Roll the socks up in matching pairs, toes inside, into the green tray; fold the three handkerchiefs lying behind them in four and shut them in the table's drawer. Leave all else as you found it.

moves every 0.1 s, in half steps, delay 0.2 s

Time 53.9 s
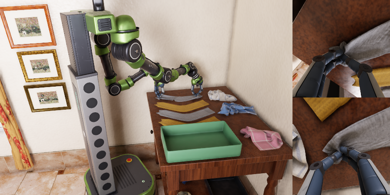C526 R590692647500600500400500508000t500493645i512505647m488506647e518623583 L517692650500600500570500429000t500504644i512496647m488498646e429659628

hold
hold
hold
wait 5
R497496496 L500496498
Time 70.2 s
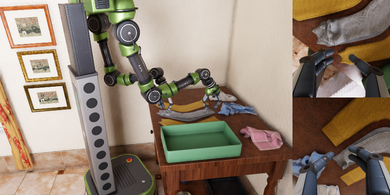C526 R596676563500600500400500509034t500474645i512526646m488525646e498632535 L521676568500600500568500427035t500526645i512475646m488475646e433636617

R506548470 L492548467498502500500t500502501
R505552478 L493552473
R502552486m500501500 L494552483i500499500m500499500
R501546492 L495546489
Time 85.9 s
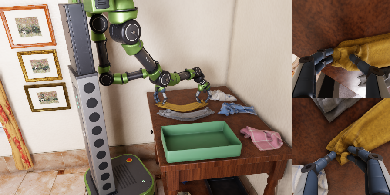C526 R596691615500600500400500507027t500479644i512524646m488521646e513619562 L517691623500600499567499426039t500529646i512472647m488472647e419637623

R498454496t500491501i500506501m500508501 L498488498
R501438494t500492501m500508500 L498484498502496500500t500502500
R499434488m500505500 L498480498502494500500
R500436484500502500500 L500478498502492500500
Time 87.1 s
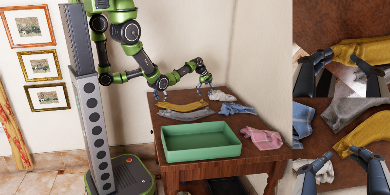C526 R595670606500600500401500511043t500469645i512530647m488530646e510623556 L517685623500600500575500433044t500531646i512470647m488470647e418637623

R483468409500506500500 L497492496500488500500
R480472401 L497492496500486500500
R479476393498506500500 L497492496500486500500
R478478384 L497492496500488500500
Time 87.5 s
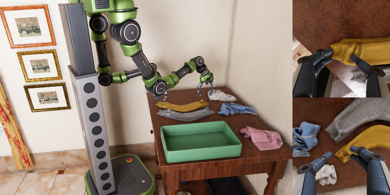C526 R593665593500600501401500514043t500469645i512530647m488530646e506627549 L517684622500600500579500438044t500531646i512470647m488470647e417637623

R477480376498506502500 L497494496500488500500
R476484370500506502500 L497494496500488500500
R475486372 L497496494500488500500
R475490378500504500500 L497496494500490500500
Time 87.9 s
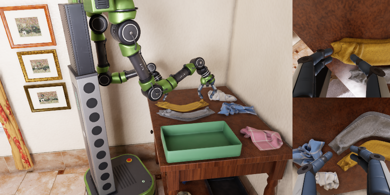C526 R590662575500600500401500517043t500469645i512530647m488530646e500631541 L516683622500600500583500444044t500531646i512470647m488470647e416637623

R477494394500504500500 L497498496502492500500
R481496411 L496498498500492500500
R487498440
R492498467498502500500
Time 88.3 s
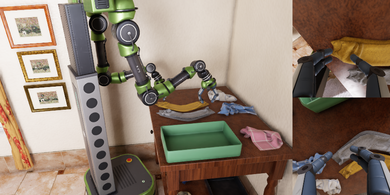C526 R587661557500600501402500519043t500469645i512530647m488530646e493634534 L516683621499600500586501449044t500531646i512470647m488470647e416637623

hold
hold
hold
hold
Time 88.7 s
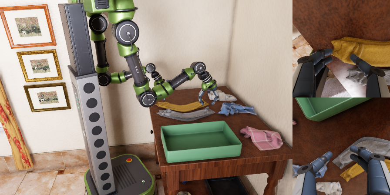C526 R586660551500600500402500520043t500469645i512530647m488530646e491635531 L516682621499600500587501450044t500531646i512470647m488470647e415637623

L500506498t500499500i500501500m500501500
L502512498
L504518498500500498500
L506522499
L508526499
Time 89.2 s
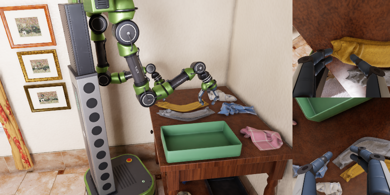C526 R585660551500600500402500520043t500469645i512530647m488530646e491635531 L516684621499600500587501450043t500531646i512471647m488471647e415637623

L508526499
L508524501
L506520501
L504514500
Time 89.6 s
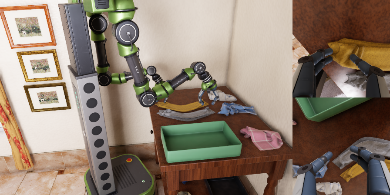C526 R586660551500600500402500520043t500469645i512530647m488530646e491635531 L518688621500600500587500450042t500531646i512471647m488471647e416637623

hold
hold
hold
hold
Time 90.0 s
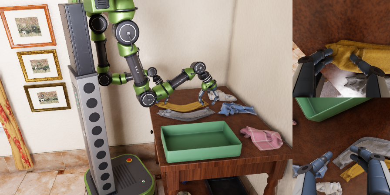C526 R586660551500600500402500520043t500469645i512530647m488530646e491635531 L518690621500600500587500450042t500531646i512471647m488471647e417637623

hold
L498500500
L498502500
L498504500
L498506500
L498506500
L498506500
L498506500
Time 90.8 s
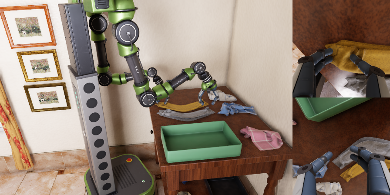C526 R586660551500600500402500520043t500469645i512530647m488530646e491635531 L518691621500600500587500450042t500531646i512471647m488471647e417637623

hold
L498504500
hold
hold
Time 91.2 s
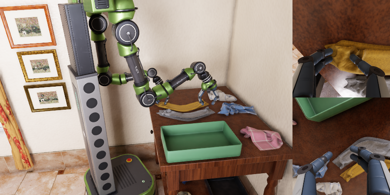C526 R585660551500600500402500520043t500469645i512530647m488530646e491635531 L519691621501600500587500450042t500530645i512471647m488471647e417637623

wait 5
L498504500
hold
hold
Lt500499500
L500504500t500491498i500507498m500507498
L502502498t500482494i500515496m500515496
L504502497t500472489i500522493m500523493
L505502495t500473487i500522492m500523492
L505500495t500481491i500517494m500518494
L504502497t500491498i500510498m500510498
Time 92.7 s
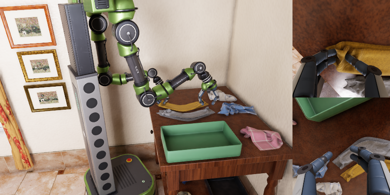C526 R586661551500600500402500520043t500469645i512530647m488530646e491635531 L519692620500600500587500450013t500514640i512484643m488484643e417637623

L504502497t500495500i500507499m500507499
L506504497t500491497i500510497m500509497
L506506497t500491497i500511497m500510497
L506504497t500488495i500514495m500513495
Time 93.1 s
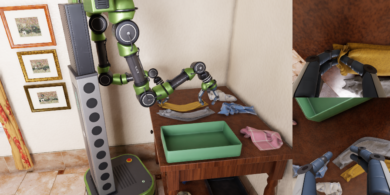C526 R586660551500600500402500520043t500469645i512530647m488530646e491635531 L520692620500600500587500450000t500506638i512490643m488491643e418637623

L507504495t500485492i500516493m500515493
L507504495t500483491i500517492m500516493
L507502495i500518492m500517493
L507502495
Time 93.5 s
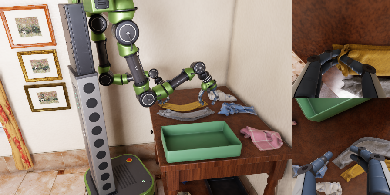C526 R585660551500600500402500520043t500469645i512530647m488530646e491635531 L521692619500600500587500450000t500505639i512490644m488492643e420637623

L507504495t500483490m500517492
Lt500482490i500519491m500517492
L502504496
hold
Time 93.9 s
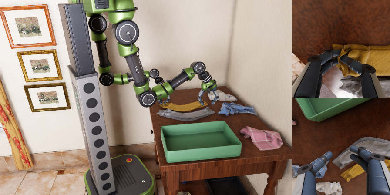C526 R585660551500600500402500520043t500469645i512530647m488530646e491635531 L523692619500600500587500450000t500505640i512491644m488492644e421637624

hold
Lm500518492
hold
L498502500
hold
Lt500481489m500518491
L498504500
hold
L498498500
L498492500503500504500
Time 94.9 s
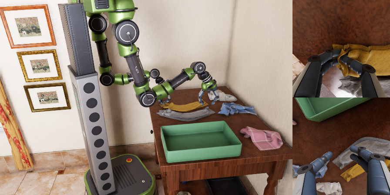C526 R585660551500600500402500520043t500469645i512530647m488530646e491635531 L523692618500600500587500450000t500505640i512491644m488492644e421637624

L498484500505498509500
L498474500510498515500
L498466502512498520500
L498466500513500524500
L500470498515500526500
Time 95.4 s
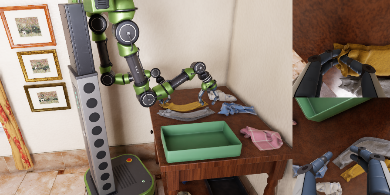C526 R586660551500600500402500520043t500469645i512530647m488530646e491635531 L523690618496600502587504451000t500505640i512491644m488492644e423637624

L502474496515500526500
L506478497515500526500
L507482495515500526500
L509484495515500526500i500520490
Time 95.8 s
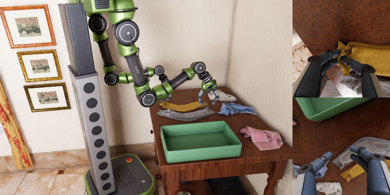C526 R586660551500600500402500520043t500469645i512530647m488530646e491635531 L523686618483598510586519452000t500505640i512491644m488492644e431637623

L511486493515500526500
L513490492515500526500
L513492492513500522500
L509494493510500517500
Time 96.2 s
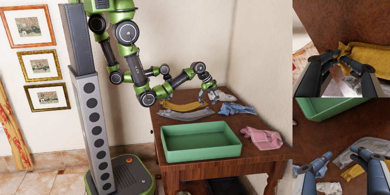C526 R586660551500600500402500520043t500469645i512530647m488530646e491635531 L524683618470594518582535454000t500505640i512491645m488492644e441635622

R498498500 L505496495
hold
L500498500
hold
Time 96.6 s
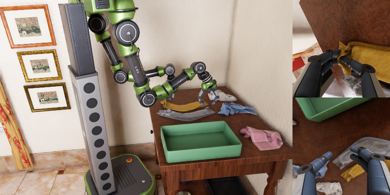C526 R586661551500600500402500520043t500469645i512530647m488530646e491635531 L526682617460589523577546457000t500505640i512491645m488492644e448633620

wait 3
L498500502
L498502502
hold
hold
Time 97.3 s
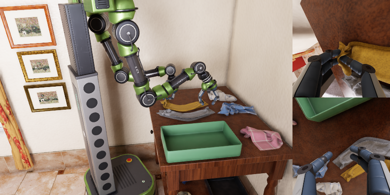C526 R586660551500600500402500520043t500469645i512530647m488530646e491635531 L526682617460588523577547457000t500505640i512491645m488492644e449633620

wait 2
L500498498502500504500
L502496498505500509500
L507496495508500515500
L511496491512500520500
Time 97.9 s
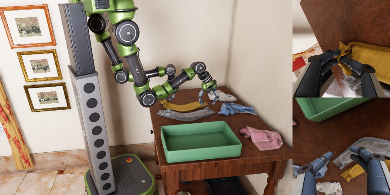C526 R586660551500600500402500520043t500469645i512530647m488530646e491635531 L526683617459588524577547457000t500505640i512491645m488492644e449633620

L518498488513500524500
L522498487513500524500
L526500485513500524500
L530500484513500524500
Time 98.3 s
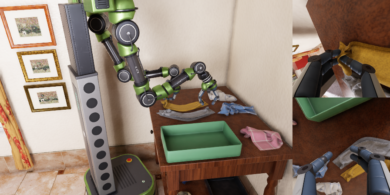C526 R586660551500600500402500520043t500469645i512530647m488530646e491635531 L528682616451583528572556459000t500505640i512491645m488492644e456630619

L535508480513500524500
L537516478513500524500
L537524478512500520500
L531526480508500517500
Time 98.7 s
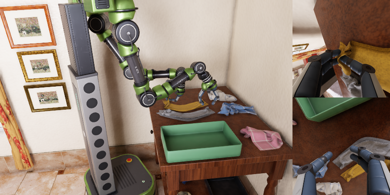C526 R586660551500600500402500520043t500469645i512530647m488530646e491635531 L532682613441573534564568464000t500504640i512491645m488492644e469623615

L520520486
L509512493
hold
hold
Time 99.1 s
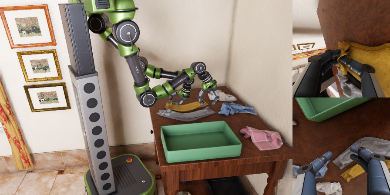C526 R586661551500600500402500520043t500469645i512530647m488530646e491635531 L538686610433565537556576468000t500504640i512491645m488492644e483612611

hold
hold
Lt500482490
Lt500489495i500513494m500511495
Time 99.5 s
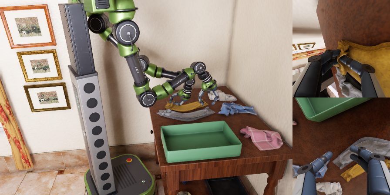C526 R586660551500600500402500520043t500469645i512530647m488530646e491635531 L538687610433564537556577468000t500504640i512491645m488492644e484611611

L496498502502500500500t500504502i500500499m500499500
Lt500514505i500491501m500490502
Lt500517506i500490502m500488503
L498498500t500515504i500490502m500489502
Lt500506502i500496501m500495501
Lt500501500m500499500
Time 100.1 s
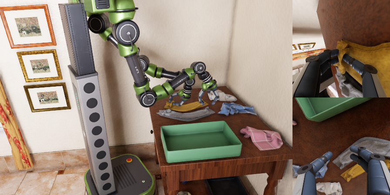C526 R586660551500600500402500520043t500469645i512530647m488530646e491635531 L538687610433564538556577469013t500515644i512485646m488485646e485610610

hold
hold
Lt500499500
hold
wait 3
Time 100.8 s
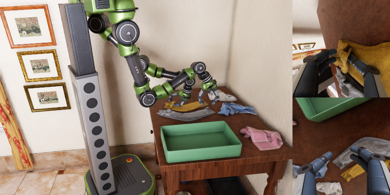C526 R586660551500600500402500520043t500469645i512530647m488530646e491635531 L538687610433564538556577469022t500520646i512481647m488480647e485610610

L496496502
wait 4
L502498498497500494500t500504500i500496500m500497500
L507494495493500489500
L513492492488500480500m500497500
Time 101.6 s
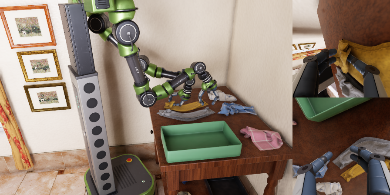C526 R586660551500600500402500520043t500469645i512530647m488530646e491635531 L538687610433564538556577469022t500520646i512481647m488480647e484611610

L515488490485500474500t500503500i500497500m500497500
L515484492482500468500t500511500i500490500m500489500
L509482495480500465500t500510500i500490500
L502478500480500465500
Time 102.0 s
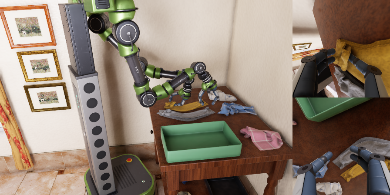C526 R586660551500600500402500520043t500469645i512530647m488530646e491635531 L540686609439571535562571465030t500524646i512477647m488477647e480614612

L496476502478500463500
L494474503478500463500
L492474503478500463500t500504500i500496500m500496500
L492478503480500463500t500505500i500495500m500495500
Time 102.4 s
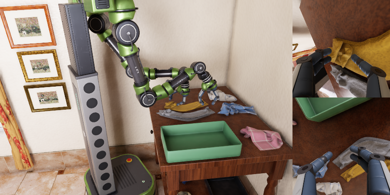C526 R586660551500600500402500520043t500469645i512530647m488530646e491635531 L542684608453584526573554458049t500534646i512467647m488468647e469623615

L492482503480500463500
L487488506480500463500
L480490512480500465500
L472494515480500465500
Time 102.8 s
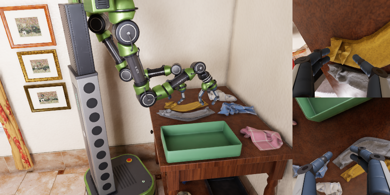C526 R586660551500600500402500520043t500469645i512530647m488530646e491635531 L541680608471594516582533453057t500538646i512463647m488463647e457629618

L468494516480500467500
L470496516483500472500
L474496515487500476500
L483498510
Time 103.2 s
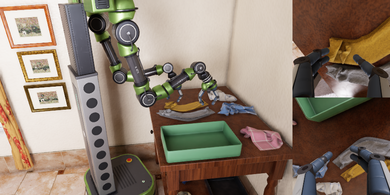C526 R586660551500600500402500520043t500469645i512530647m488530646e491635531 L539679609490599506586512451059t500539646i512462647m488463647e444634622

hold
hold
hold
hold
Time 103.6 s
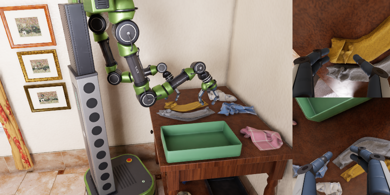C526 R586660551500600500402500520043t500469645i512530647m488530646e491635531 L536679611500600500587500451059t500539646i512462647m488463647e435636623

L487500505497500494500t500495500i500505500m500505500
L477500509493500489500
L466502514490500483500t500495500i500505500m500505500
L462504514489500478500t500499500i500501500m500501500
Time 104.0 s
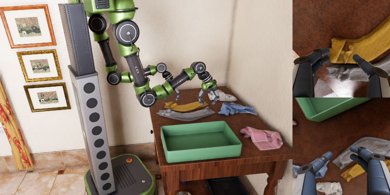C526 R586660551500600500402500520043t500469645i512530647m488530646e491635531 L535679611501600499587499451055t500537646i512464647m488464647e435636623

L462510514487500476500t500491498i500506499m500507499
L466514512487500474500t500497500i500503500m500503500
L472520511487500474500t500491498i500507499m500507499
L481524510487498476500t500502500i500500501m500499500
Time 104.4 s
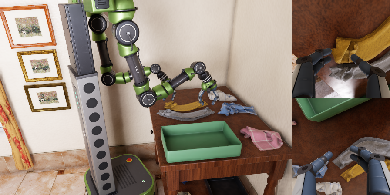C526 R586660551500600500402500520043t500469645i512530647m488530646e491635531 L530680613512599493586486451044t500530645i512469646m488470647e424637624

L487530506488498480500i500499500m500499500
L491532505t500504501
L494526501i500499500
L498514500498500496500
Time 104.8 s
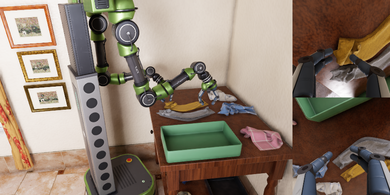C526 R586660551500600500402500520043t500469645i512530647m488530646e491635531 L528684614524596486584472453042t500530645i512471647m488471646e414637623

hold
hold
hold
hold
